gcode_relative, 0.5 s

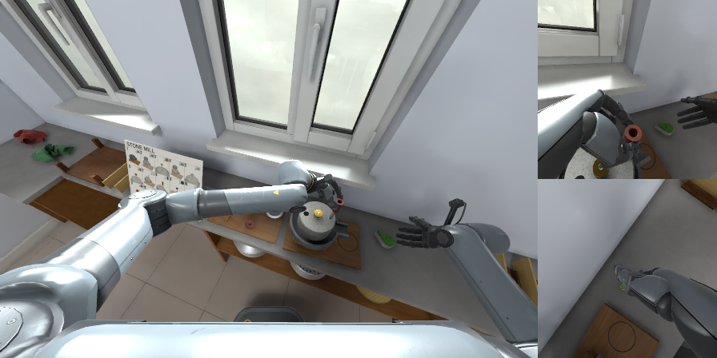R 407 -455 179, 50 64 -58, 1 -68 -73, 9, tips 71 87 86, 30 109 119, 6 116 126, -18 110 120. L 452 -226 273, -42 -55 -72, -88 44 17, 10, tips 17 -29 124, 25 -64 124, 6 -45 63, -14 -43 56. Base. Head 0 50. Camera 127 0 783, 64 0 -77, 0 -100 0

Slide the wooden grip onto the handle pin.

T1 G91 G1 X0.0 Y0.0 Z0.0 A0.0 B0.0 C0.0 S9.3
T2 G91 G1 X0.0 Y0.1 Z-10.7 A0.4 B0.3 C0.0 S0.0
